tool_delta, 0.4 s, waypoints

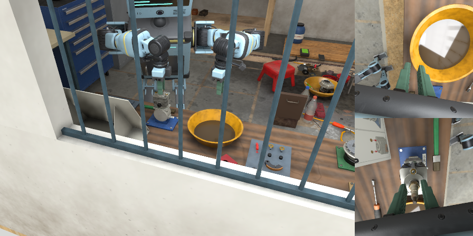R -77 660 1099, 0 100 1, 19 -1 98, 29. L 187 676 1110, 0 100 -1, -49 -1 -87, 16. Base. Camera 846, -1 60 80, 100 1 0

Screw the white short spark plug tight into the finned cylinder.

R499500500499500391500 L500500500 B500500500
